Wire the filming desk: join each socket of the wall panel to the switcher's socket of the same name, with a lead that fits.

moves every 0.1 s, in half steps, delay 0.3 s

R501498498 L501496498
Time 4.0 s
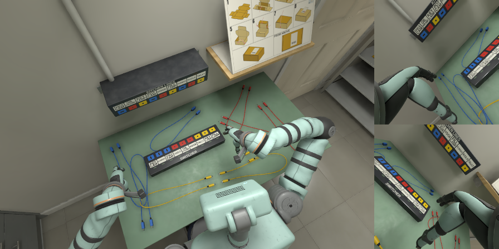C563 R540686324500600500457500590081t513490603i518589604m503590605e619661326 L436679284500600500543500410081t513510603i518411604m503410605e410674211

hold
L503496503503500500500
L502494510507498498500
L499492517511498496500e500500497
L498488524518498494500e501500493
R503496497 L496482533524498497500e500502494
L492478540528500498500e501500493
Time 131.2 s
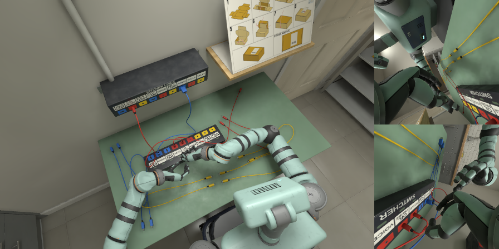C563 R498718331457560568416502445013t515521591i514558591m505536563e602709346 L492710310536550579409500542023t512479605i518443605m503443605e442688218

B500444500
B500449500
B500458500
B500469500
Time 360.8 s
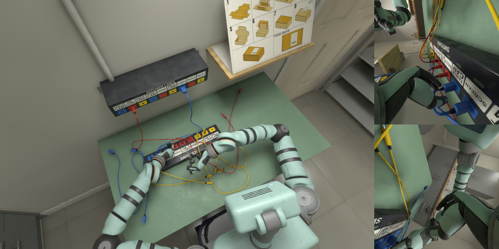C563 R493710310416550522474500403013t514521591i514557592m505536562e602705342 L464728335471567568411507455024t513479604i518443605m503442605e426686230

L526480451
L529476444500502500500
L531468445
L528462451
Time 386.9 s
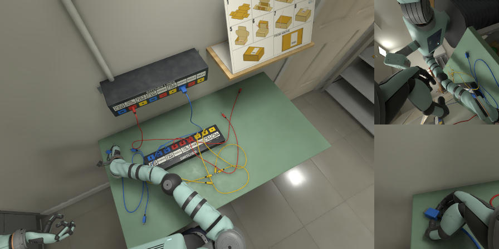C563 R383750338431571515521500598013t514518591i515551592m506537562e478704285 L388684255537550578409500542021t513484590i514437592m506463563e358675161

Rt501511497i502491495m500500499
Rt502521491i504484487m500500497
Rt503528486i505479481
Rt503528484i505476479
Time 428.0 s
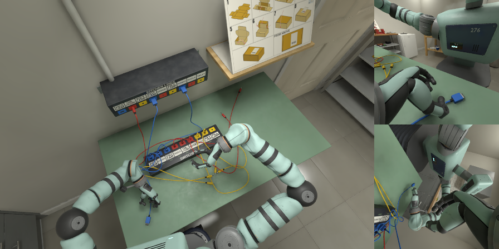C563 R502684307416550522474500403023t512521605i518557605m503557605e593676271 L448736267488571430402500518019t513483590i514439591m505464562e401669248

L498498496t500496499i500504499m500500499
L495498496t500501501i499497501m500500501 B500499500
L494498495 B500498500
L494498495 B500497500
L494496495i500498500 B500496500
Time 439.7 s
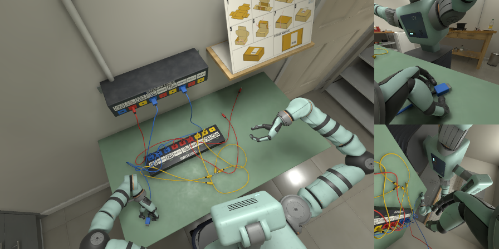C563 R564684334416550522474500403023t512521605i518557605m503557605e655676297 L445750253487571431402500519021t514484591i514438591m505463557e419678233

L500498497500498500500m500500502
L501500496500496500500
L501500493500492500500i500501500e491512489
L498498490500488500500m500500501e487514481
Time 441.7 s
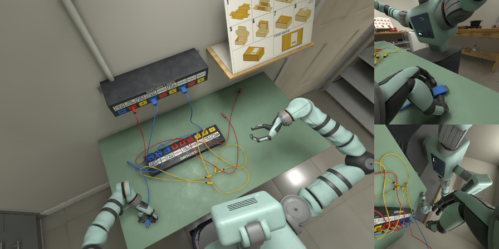C563 R564684333416550523474500403023t512521605i518557605m503557605e655676297 L445750250500573431400500501017t514481591i514440592m505463562e416680222

hold
hold
hold
hold
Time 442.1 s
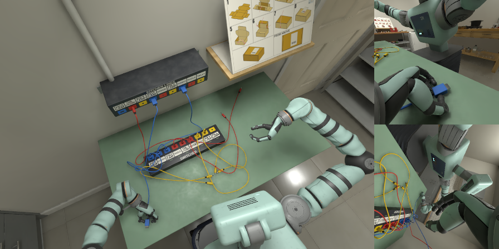C563 R564684334416550522474500403023t512521605i518557605m503557605e655676297 L445750250499573431400500501017t514481591i514440592m505463562e416680222

Lt500498500i500502500
Lt500495500i500505500
hold
Lt500498500i501505500
Lt500502500i501505500
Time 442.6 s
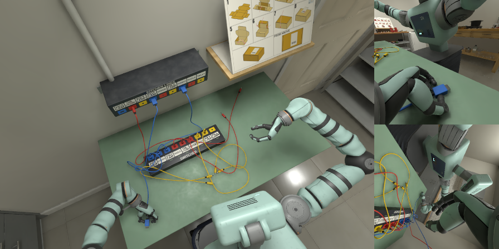C563 R564684334416550522474500403023t512521605i518557605m503557605e655676297 L445750250499573431400500501015t514480591i514442592m505463562e416680222

Li501505500
Li500505500
hold
Lt500491497i501507496m500500499
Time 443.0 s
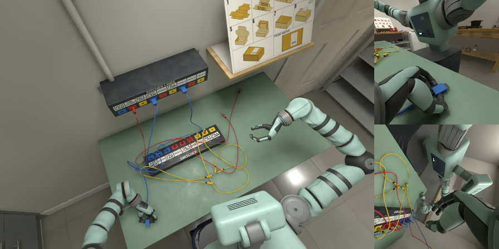C563 R564684334416550522474500403023t512521605i518557605m503557605e655676297 L445750250499573431400500501012t514480591i515448592m505463562e416680222

Lt502480492i504515489m500500497
Lt503473485i505521482
Lm500500497
Lt503473484i506524481m500500497
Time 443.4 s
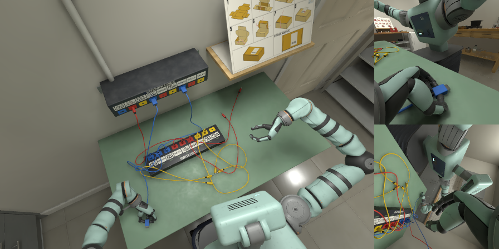C563 R564684334416550522474500403023t512521605i518557605m503557605e655676297 L445750250499573431400500501009t514478591i515450592m505463561e416680222

hold
Lt503474483i506525479m500500497
hold
hold
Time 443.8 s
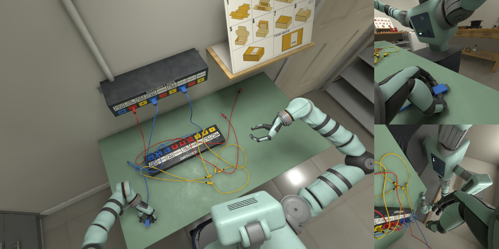C563 R564684334416550522474500403023t512521605i518557605m503557605e655676297 L445750250499573431400500501008t515477592i515449593m505463558e416680222

Lm500500498
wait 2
L500492497m500499498
L500482497
L501462498502500501500
L499444502504502501500
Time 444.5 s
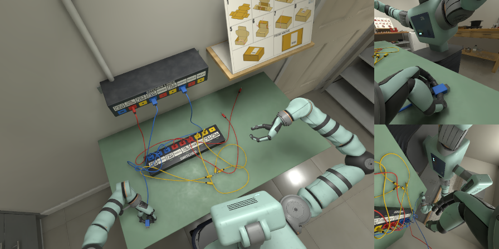C563 R564684334416550522474500403023t512521605i518557605m503557605e655676297 L445750250499573431400500501008t515476592i515449593m505463554e416680222

L489428509513512500500
L478416520520522501500
L469410534529532503500
L465410541534540503500
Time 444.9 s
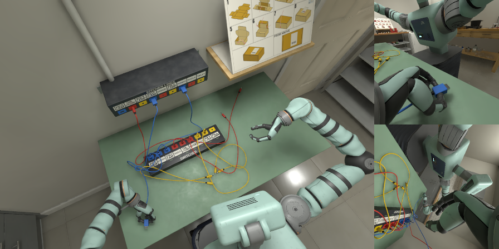C563 R564684334416550522474500403023t512521605i518557605m503557605e655676297 L444741251498575434400500503008t515476592i515449593m505462553e417676218

L464412546537546502500e520456514
L463414547537550505500e524450518
L467416548536552507500
R498498496 L472420549533554507500
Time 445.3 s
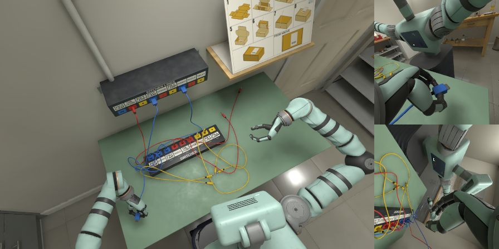C563 R564684334416550522474500403023t512521605i518557605m503557605e655676297 L437722260482588457404494528008t515476592i515449593m505462553e420667217

R485496496 L475422552531556510500
R468494494 L478424554529558512500
R442490491 L481426557528562513500
R415488486 L484428560526564516500
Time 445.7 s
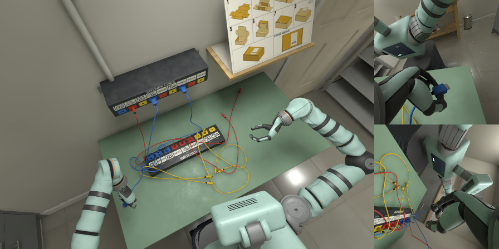C563 R563684333416550522474500403023t512521605i518557605m503557605e654676298 L429704272467594492423478560008t515476592i515449593m505462553e426657220

R396486483 L488432561521564518500
R385484482 L492438559519566521500e525478523
R383484480e419492568 L498442558516566524500e522482521
R382484479e413488560 L502446559512564526500e520484522
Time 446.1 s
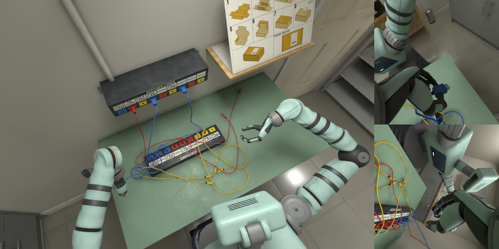C563 R548682332417551522474500403023t512521605i518557605m503557605e646676309 L425688286463589528460458581008t515476592i515449593m505462553e433648224

R382484479e404486555 L506450558510564529500e513492524
R382486482e398486547 L511456556507562532500e510498522
R382484482e395484538 L515464557502562535500
R382484482e393484528 L521468556499560538500
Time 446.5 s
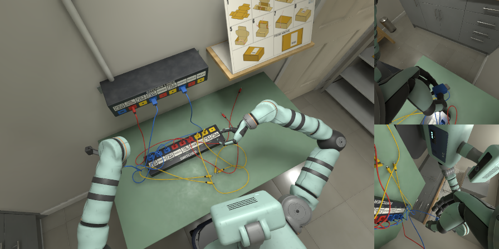C563 R522680328417551522474500403023t512521605i518557605m503557605e627674322 L425676301469578554511447584008t515476592i515449593m505462553e437645227

R382484482e387486520 L527472554498558540500
R383484480e384488510 L531480550495554543500
R383486480e382490500 L534486550493550546500
R385486482e383492490 L534492550491546545500
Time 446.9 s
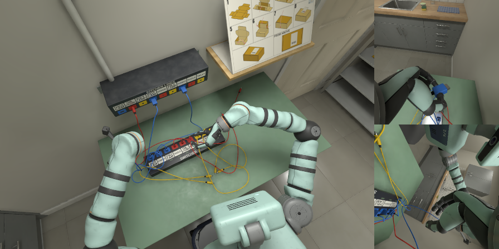C563 R496677324417551522475500403023t512521605i518557605m503557605e603670328 L428668314477571567560457567008t515476592i515449593m505462553e440643231

R395486485e388492481 L523496553490536536500
R408488485e403496476 L509498557494524526500
R434490489 L494500560497514516500
R461492493 L484498557499506507500
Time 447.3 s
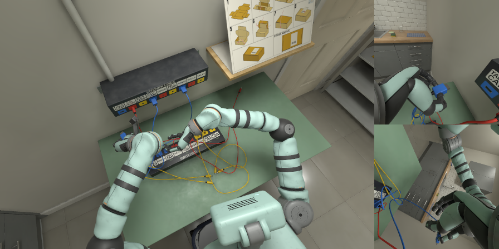C563 R470674320417551522475500403023t512521605i518557605m503557605e578667326 L435666326479568570591486540008t515476592i515449593m505462553e444642236

R484494497 L485496540
L492496522
L498496509
R503496497
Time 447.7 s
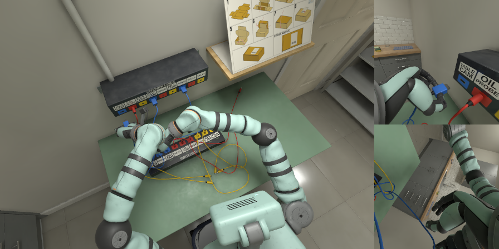C563 R456673318417551522474500403023t512521605i518557605m503557605e567666322 L433666339479569569595497532008t515476592i515449593m505462553e448644245

hold
hold
hold
hold
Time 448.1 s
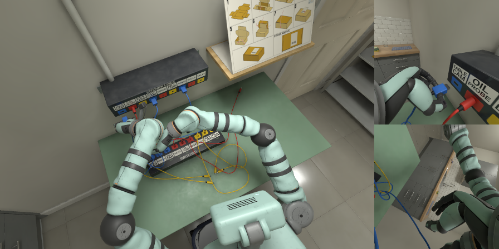C563 R456673318417550522474500403023t512521605i518557605m503557605e567666322 L432666342478568570595497532008t515476592i515449593m505462553e448645246

R504498498
R508498499 L505496497
hold
R504496498 L504496498
R501496498500498500500
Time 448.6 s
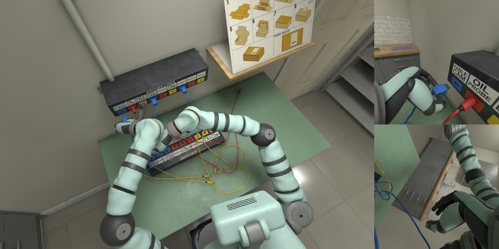C563 R457673319417550522474500403023t512521605i518557605m503557605e568666322 L432666342478568570595497532008t515476592i515449593m505462553e448645246

hold
L500496500
L499496504497500500500
L498496509493500502500
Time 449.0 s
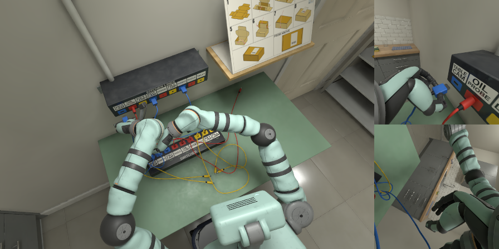C563 R457673319416550522475500403023t512521605i518557605m503557605e567666322 L432666342478568570595497532008t515476592i515449593m505462553e448645246

L496498515489498501500
L494498516489496501500
L495498512493498502500
L499496504497500500500
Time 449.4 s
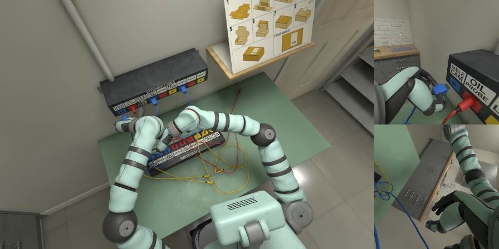C563 R457673319416550522475500403023t512521605i518557605m503557605e567666322 L431666344478572566594499533008t515476592i515449593m505462553e451645250

hold
hold
L501496498
hold
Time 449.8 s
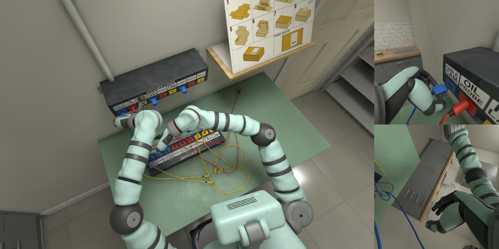C563 R457673319416550522475500403023t512521605i518557605m503557605e567666322 L430667346477574563594500534008t515476592i515449593m505462553e453646252

hold
L504496498494496500500t502475483i506526477
L504496498493494499500
L503496500496496499500
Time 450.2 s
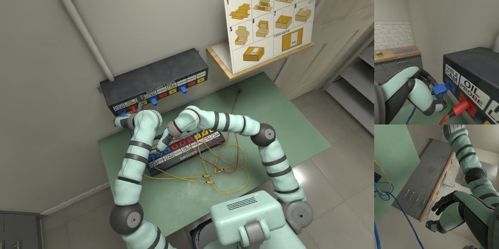C563 R457673319416550522475500403023t512521605i518557605m503557605e567666322 L430667346477574563594500534008t515476592i515449593m505462553e453646253

L502496501
L499496502
L497498503
L498498506
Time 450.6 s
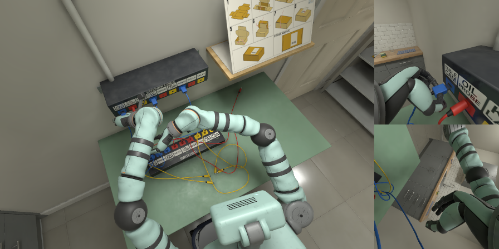C563 R457673319416550522475500403023t512521605i518557605m503557605e567666322 L430666346476576560593501536008t514476592i515449593m505462553e456646255

L500496506
L500496506
hold
hold
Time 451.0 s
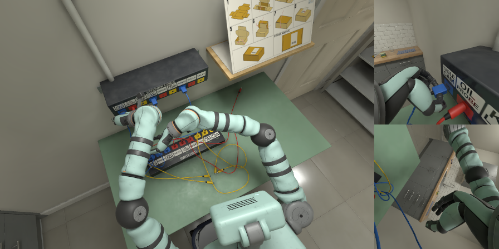C563 R457673318416550522475500403023t512521605i518557605m503557605e567666322 L429666347476576560593501537008t513476592i515448593m505462553e456647256

hold
hold
L508500509
L508500515
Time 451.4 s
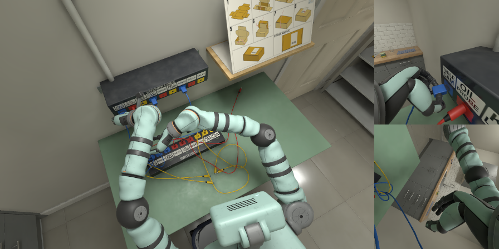C563 R456673318416550522475500403023t512521605i518557605m503557605e567667322 L429666347476576560593501537008t512475591i515448593m505462553e456647257

L507500516
L506500518t506478486i506527477
L505500519
L503500521t508478486
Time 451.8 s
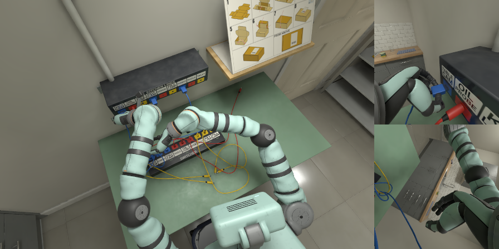C563 R456673318416550522475500403023t512521605i518557605m503557605e567667322 L429666348476576560593500537007t510474590i515447593m505462553e457648258

L505502522
L505502519
L505498512
L506496505
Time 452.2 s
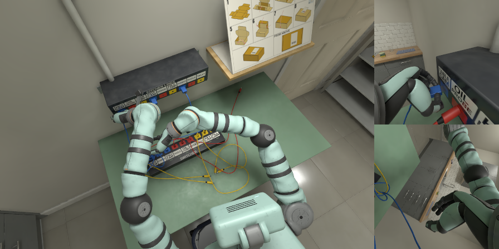C563 R456673318416550522475500403023t512521605i518557605m503557605e567667323 L428667351476576560593501537007t510473590i515446594m505462553e459650261

L508496499
L511494493
L509494492
hold
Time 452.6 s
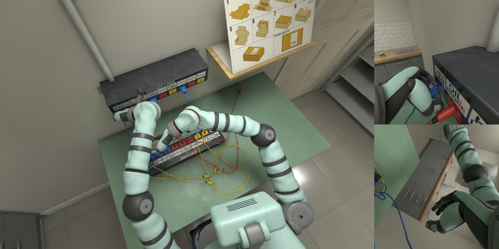C563 R457673319416550522475500403023t512521605i518557605m503557605e567667322 L428667352476576560593501537007t511474590i515446594m505462553e459650261

hold
hold
hold
Lt504477484i506527478
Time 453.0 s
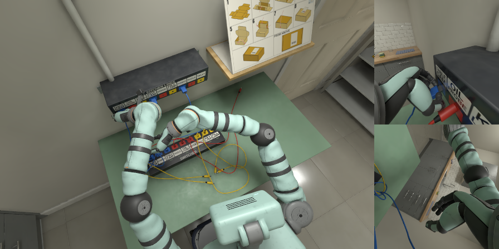C563 R456673319416550522475500403023t512521605i518557605m503557605e567666322 L429667351476576560593501536007t513474590i515447593m505462553e458649260

hold
hold
hold
R516498500 L506492492
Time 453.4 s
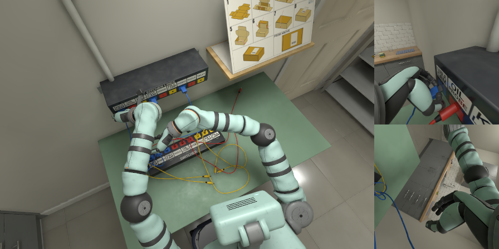C563 R457673319416550522475500403023t512521605i518557605m503557605e567666322 L429667351476576560593501536007t513474590i515447593m505462553e458649260

R530500502 L510486485
R553502505 L516476472
R572504508 L522468456
R584504508 L527470439500498497500
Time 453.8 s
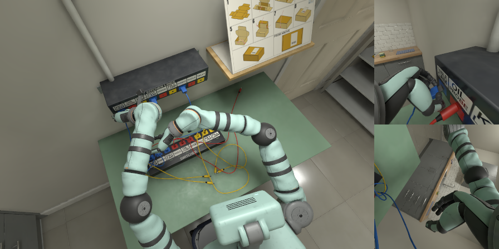C563 R459673319416550522475500403023t512521605i518557605m503557605e570666324 L430666350476576560593501536007t512474590i515447593m505462553e458648258

R592506509500500500500 L529474431502492491500
R593506510 L528486427506484484500
R593508513 L525502424509474474500
R595508514 L519518422510464464500
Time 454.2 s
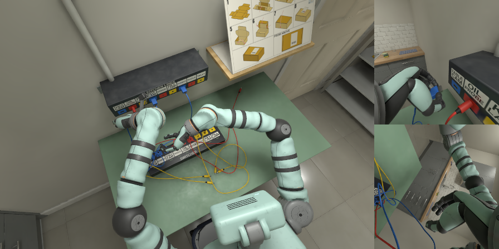C563 R477675322416550522474500403023t512521605i518557605m503557605e589668328 L435660338476576560592498539007t512474590i515447593m505462553e456641248

R593508513 L516528422511456459500e464510475
R592508512 L513534422509450461500e460518479
R592508512 L510542422508446462500
R593506513 L510546422504446464500
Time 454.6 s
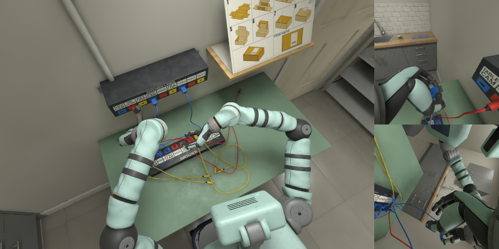C563 R498677325416549523474500403023t512521605i518557605m503557605e609671328 L440663321479576561576473559007t512474590i515447593m505462553e449639238

R593506513 L510548422501444467500
R595508512 L510552422499442470500
R595506512 L506556424495440472500
R592506512 L505560426492440475500
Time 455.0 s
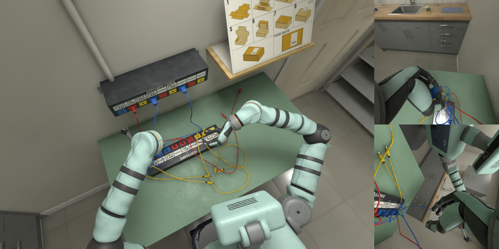C563 R519679329416549522474500403023t512521605i518557605m503557605e627675323 L442674304475579556537454581007t512474590i515447593m505462553e441642231

R591508513 L505562429490440478500
R593506513 L504562433485440480500
R593506513 L503564434483440483500
R585506511 L503564437480440486500e466546485
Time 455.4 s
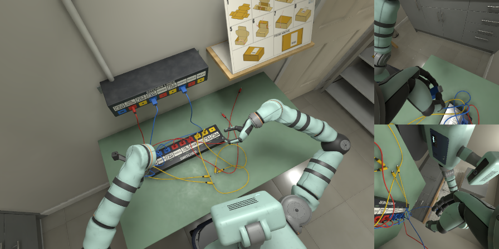C563 R539682332416549522474500403023t512521605i518557605m503557605e642677313 L444687288467586540490455589007t512474590i515447593m505462553e431650226

R575504511 L500566440479440488500e469546484
R555502507 L501568443475442489500e472546484
R533500504500500500500 L501568446474444491500
R514498502 L500568450471444494500
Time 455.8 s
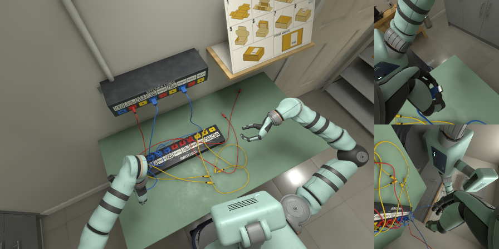C563 R558683335416549522474500403023t512521605i518557605m503557605e652676302 L444702273465593512447469579007t512474590i515447593m505462553e424661221

R504498498 L500568453467446496500
L500568456464448496500
L499568460464450499500
L500570466465454502500
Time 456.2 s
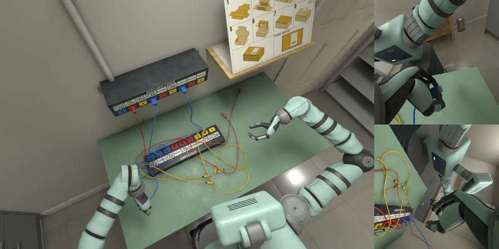C563 R563684336416549522474500403023t512521605i518557605m503557605e654676299 L445718261472593476417488554007t512474590i515447593m505462553e419671217

L499570473467462501500
L498570480479474500500t503477484
L500564487489486501500
L501546493494494500500
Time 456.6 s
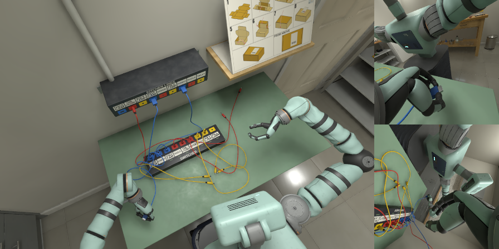C563 R563684336416550522474500403023t512521605i518557605m503557605e654676299 L445734253486582444403499524007t512474590i515447593m505462553e416679217

L500528497
L501510498
L501500498
hold
